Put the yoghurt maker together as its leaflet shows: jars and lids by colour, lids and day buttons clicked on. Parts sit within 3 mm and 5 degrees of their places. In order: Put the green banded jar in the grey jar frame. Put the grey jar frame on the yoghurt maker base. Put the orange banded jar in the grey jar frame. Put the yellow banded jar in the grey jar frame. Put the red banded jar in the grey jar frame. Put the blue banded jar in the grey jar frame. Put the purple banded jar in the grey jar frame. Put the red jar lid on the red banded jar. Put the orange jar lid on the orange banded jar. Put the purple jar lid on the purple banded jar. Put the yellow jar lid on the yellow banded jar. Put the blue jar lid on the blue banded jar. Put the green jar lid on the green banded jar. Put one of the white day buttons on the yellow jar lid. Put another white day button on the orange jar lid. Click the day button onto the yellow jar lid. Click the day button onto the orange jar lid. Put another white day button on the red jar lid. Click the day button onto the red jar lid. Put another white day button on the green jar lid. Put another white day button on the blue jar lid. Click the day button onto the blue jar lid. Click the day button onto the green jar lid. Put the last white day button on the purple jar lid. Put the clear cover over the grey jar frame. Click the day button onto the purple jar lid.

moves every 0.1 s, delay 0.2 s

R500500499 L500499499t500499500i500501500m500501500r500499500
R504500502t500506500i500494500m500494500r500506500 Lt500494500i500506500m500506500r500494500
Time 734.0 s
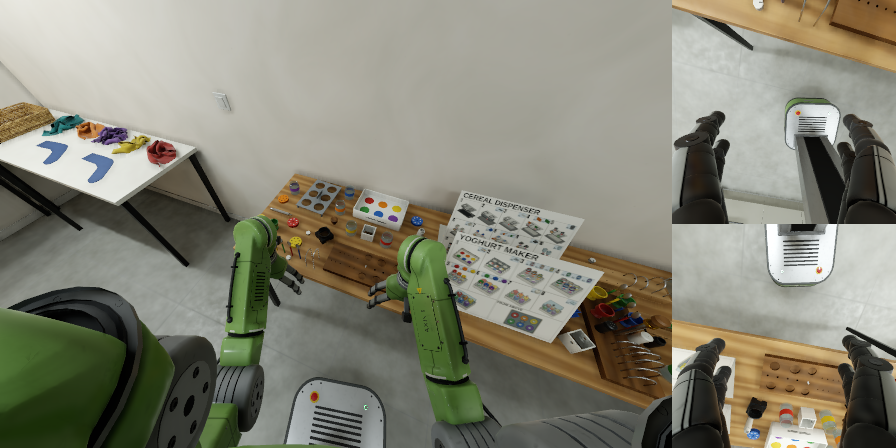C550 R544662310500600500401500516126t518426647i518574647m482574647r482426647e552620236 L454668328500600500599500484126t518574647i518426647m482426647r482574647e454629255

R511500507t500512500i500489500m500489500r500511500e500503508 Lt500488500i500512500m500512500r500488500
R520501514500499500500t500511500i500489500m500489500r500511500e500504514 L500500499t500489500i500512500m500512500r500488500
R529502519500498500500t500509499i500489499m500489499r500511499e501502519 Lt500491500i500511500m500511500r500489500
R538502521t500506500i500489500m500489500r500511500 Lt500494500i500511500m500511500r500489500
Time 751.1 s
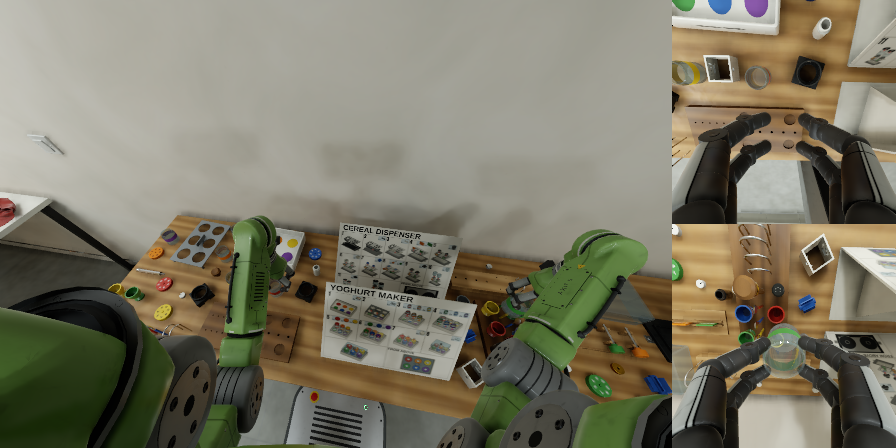C550 R634659311500600500401500511030t519478646i518524647m482524647r482476647e579615260 L454668328500600500599500484030t518523647i518478646m482478646r482522646e454628254

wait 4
B500501500
B502507500
R499498499 B504517500
B506528500
B507538500
B509547500
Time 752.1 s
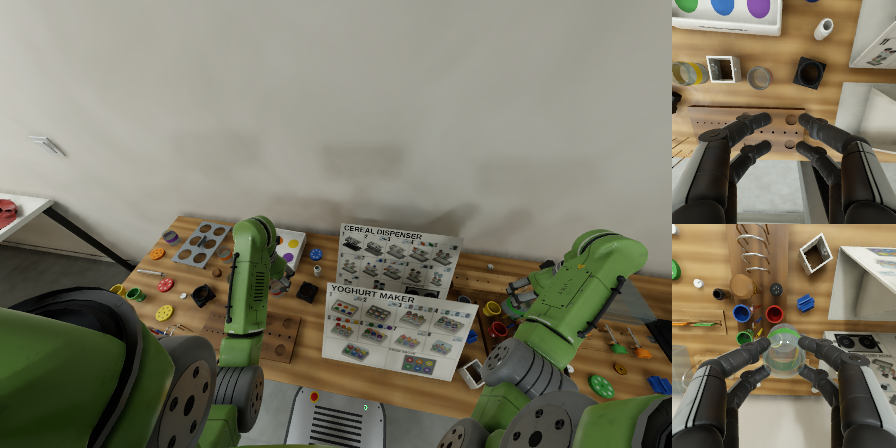C550 R633659311500600500401500511030t519478646i518524647m482524647r482476647e574614262 L452667328499600500599501484030t518523647i518478646m482478646r482522646e450628256

B511554500
B513560500
B513564499
R501500499 B514566499
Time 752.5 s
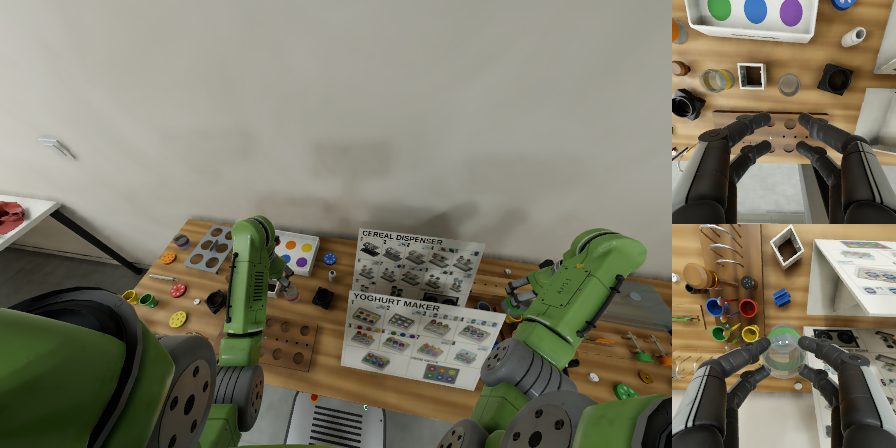C550 R634658311501600500401501511030t519478646i518524647m482524647r482476647e575614261 L453668328500600500599500485030t518523647i518478646m482478646r482522646e450628256

B514567499
B514567500
B513564500
B512560500
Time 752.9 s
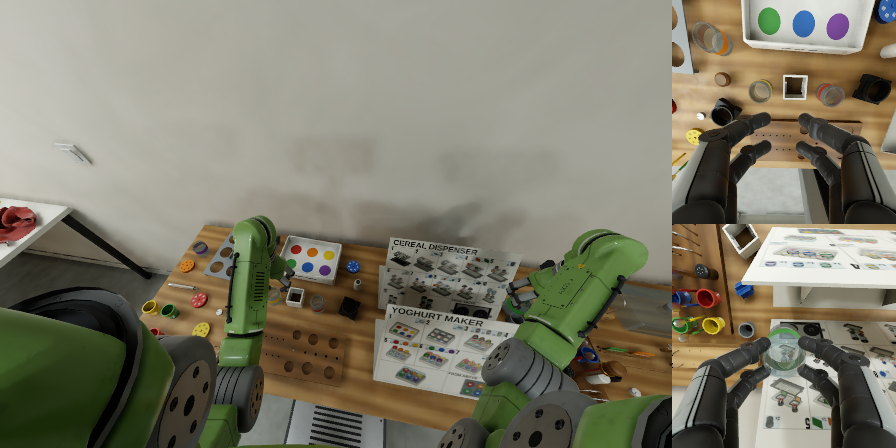C550 R634659311500600500401500511030t519478646i518524647m482524647r482476647e579614260 L454668328500600500599500484030t518523647i518478646m482478646r482522646e454628254

B511555500
B509547500
B508538500
B506529500
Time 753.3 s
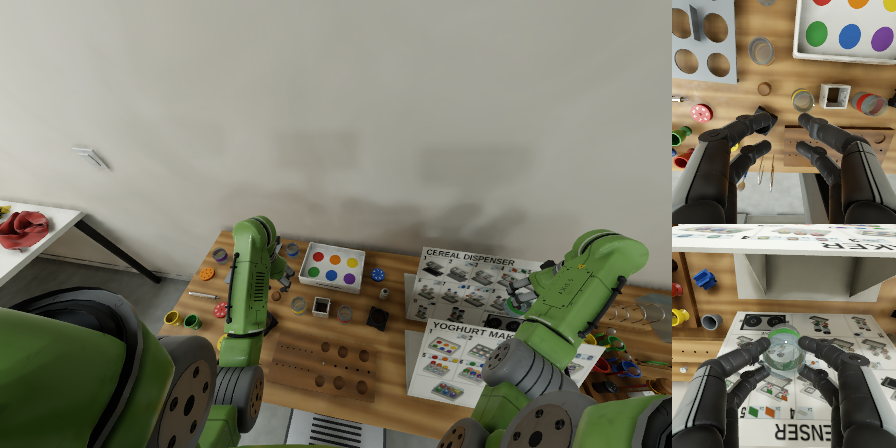C550 R635658310501600500401501511030t519478646i518524647m482524647r482476647e578614260 L454668328500600500599500484030t518523647i518478646m482478646r482522646e453628254

B504519500
B502509500
hold
hold
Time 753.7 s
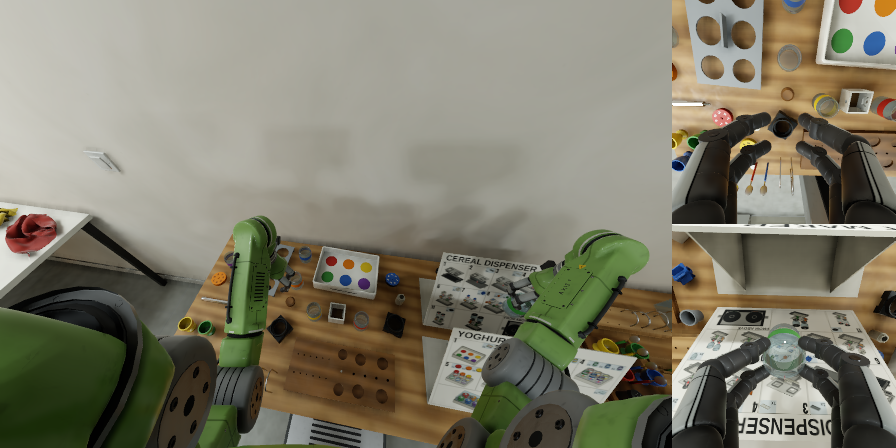C550 R635658310501600500401501511030t519478646i518524647m482524647r482476647e580614259 L455668327500600500599500484030t518523647i518478646m482478646r482522646e455628254

hold
hold
hold
hold
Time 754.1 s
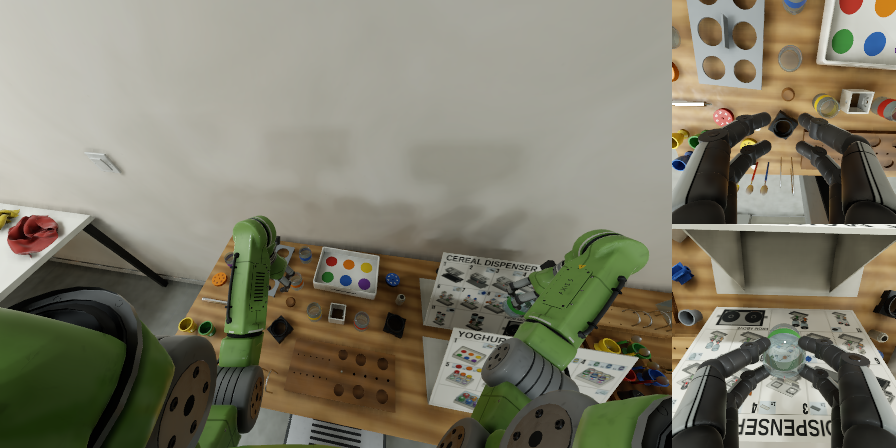C550 R634659311500600500401500511030t519478646i518524647m482524647r482476647e578614260 L453668328500600500599500485030t518523647i518478646m482478646r482522646e453628255

hold
hold
hold
L498501501500494500500
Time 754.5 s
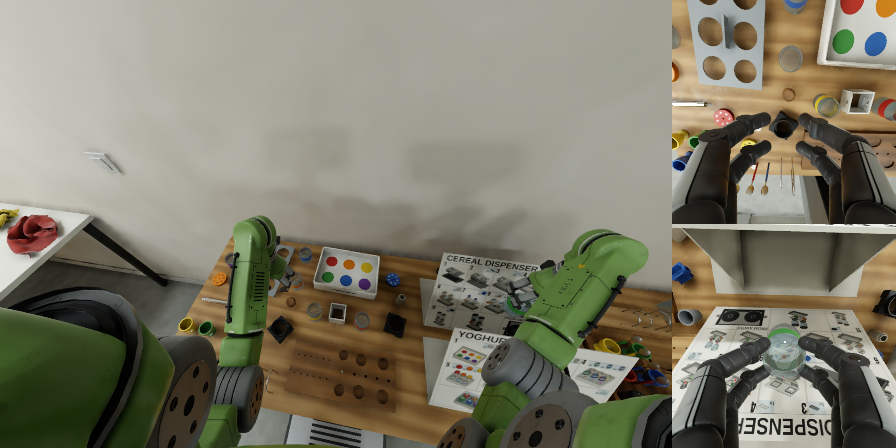C550 R635658310501600500401501511030t519478646i518524647m482524647r482476647e579614260 L454668328500600500599500484030t518523647i518478646m482478646r482522646e454628254

L495504505500488500500e500500504
L492507508500481500500e500499506
L491508511501475500500e499498508
L489509513501470500500e499502511
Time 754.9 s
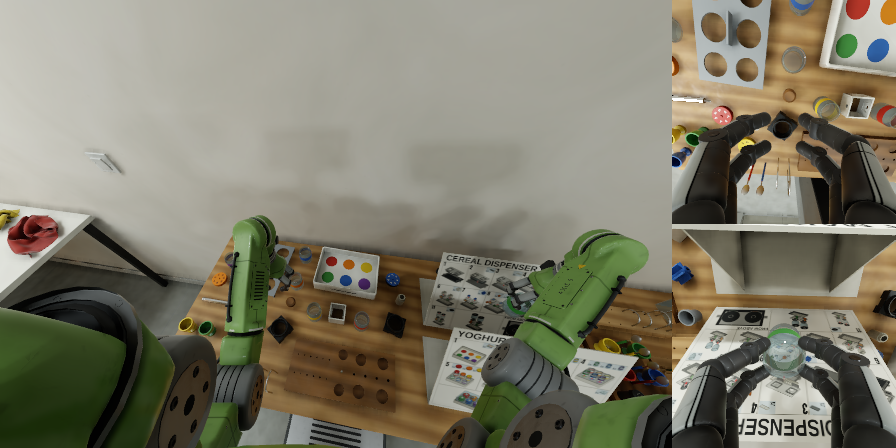C550 R634659311500600500401500511030t519478646i518524647m482524647r482476647e579615260 L453670329500600500600500496030t518523647i518478646m482478646r482522646e454629256

L488509514501467500500e498504514
L487510514500466500500
L487509515500465500500
L486509515501465500500
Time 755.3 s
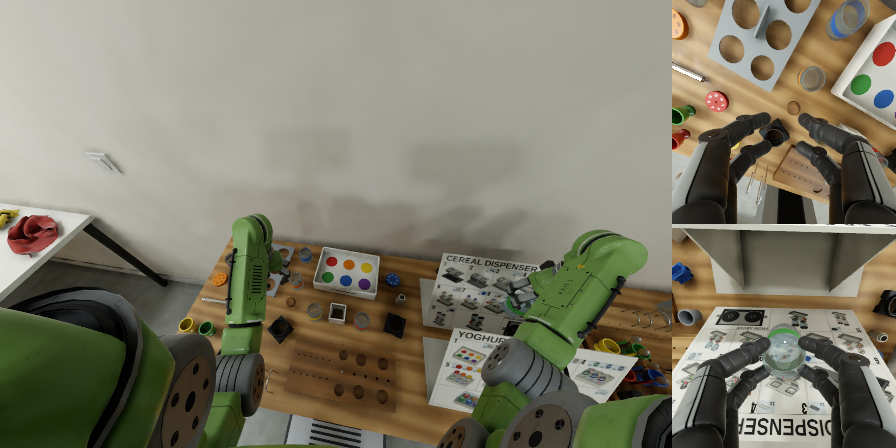C550 R635659310500600500401500511030t519478646i518524647m482524647r482476647e579615260 L449673334500600500594500533030t518523647i518478646m482478646r482522646e453629260

L486509515501465500500
L486509515501466500500
L487509515500466501500
L487509515500465501500
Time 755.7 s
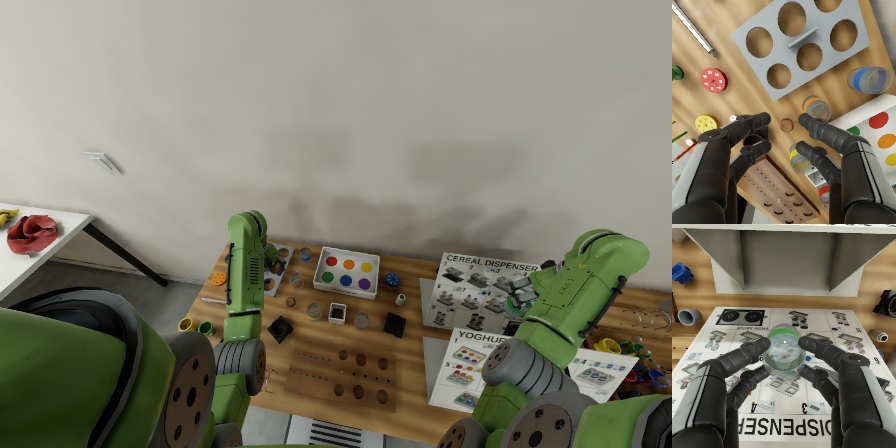C550 R635658310500600500401500511030t519478646i518524647m482524647r482476647e579614260 L444677341500600500567500574030t518523647i518478646m482478646r482522646e452632266

L488509516501465500500
L489510516501466500500
L490510516500466500500
L490511516500465500500
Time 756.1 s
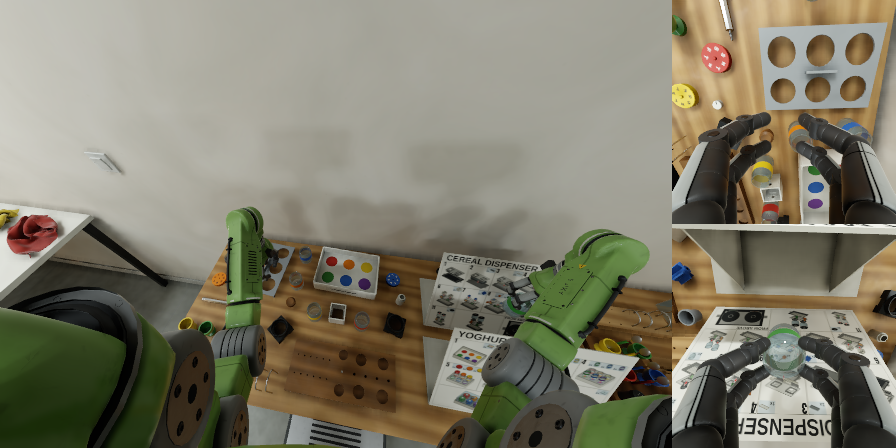C550 R635658310500600500401500511030t519478646i518524647m482524647r482476647e579614260 L438681348500600500523500597030t518523647i518478646m482478646r482522646e450635273

L490511516501465501500
L491512516501465501500
L491511516501465500500
L491511515501465500500
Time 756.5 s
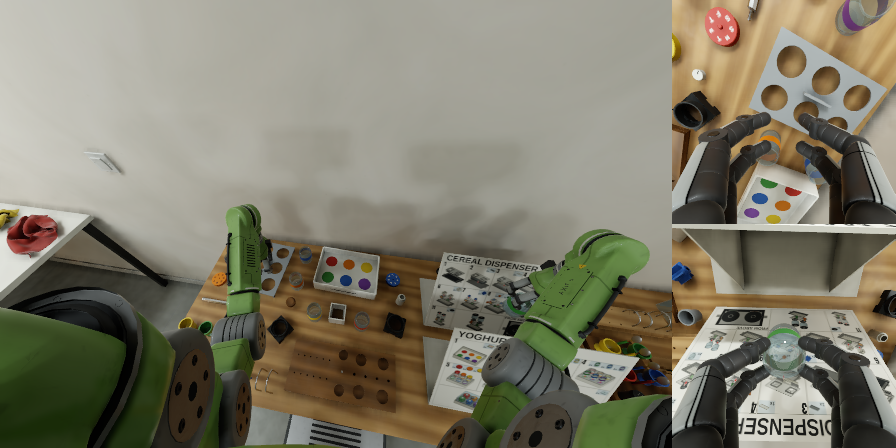C550 R635658310500600500401500511030t519478646i518524647m482524647r482476647e579614260 L434686356500600499468501595030t518523647i518478646m482477646r482522646e448637282

L491512515501466500500
L491513515500466500500
L491512514500467500500
L493507509501478501500
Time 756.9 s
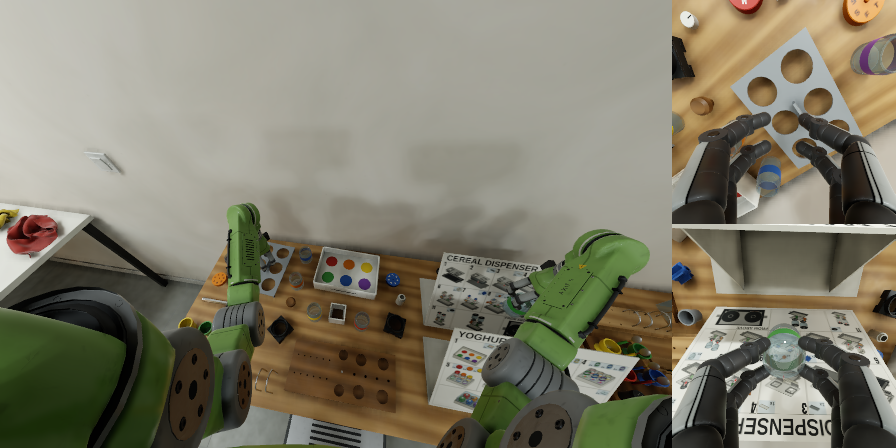C550 R635658310500600500401500511030t519478646i518524647m482524647r482476647e579614260 L430692362500600499426501568030t518523647i518478646m482477646r482522646e446636288

L497502503501490501500
L498501501501494500500
L498503502501491500500
L496507504500485500500
